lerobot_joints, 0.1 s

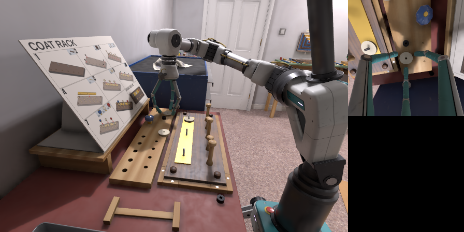R joints 128 42 -91 96 -77 99 -85, 604 -135 39, 0 0 -100, 76 -65 0, 54, tips 0 -33 199, 29 17 199, -29 17 200. Torso joints 103. Base. Camera 485 605 362, 11 -90 -42, -99 -13 3
{"j1.pos": 128.3, "j2.pos": 42.3, "j3.pos": -91.2, "j4.pos": 96.0, "j5.pos": -77.1, "j6.pos": 98.6, "j7.pos": -84.8, "grip.pos": 31, "thumb_x.pos": 0.0, "thumb_y.pos": -33.3, "thumb_z.pos": 199.3, "index_x.pos": 28.9, "index_y.pos": 17.0, "index_z.pos": 199.2, "middle_x.pos": -29.1, "middle_y.pos": 16.9, "middle_z.pos": 199.6, "t1.pos": 103.3, "forward.pos": 0.0, "left.pos": 0.0, "turn_left.pos": 0.0}

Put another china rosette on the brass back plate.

{"j1.pos": 127.5, "j2.pos": 42.6, "j3.pos": -91.4, "j4.pos": 96.5, "j5.pos": -77.7, "j6.pos": 97.9, "j7.pos": -84.7, "grip.pos": 31, "thumb_x.pos": 0.0, "thumb_y.pos": -32.8, "thumb_z.pos": 199.3, "index_x.pos": 29.7, "index_y.pos": 17.0, "index_z.pos": 199.6, "middle_x.pos": -29.3, "middle_y.pos": 17.1, "middle_z.pos": 199.7, "t1.pos": 103.3, "forward.pos": 0.0, "left.pos": 0.0, "turn_left.pos": 0.0}
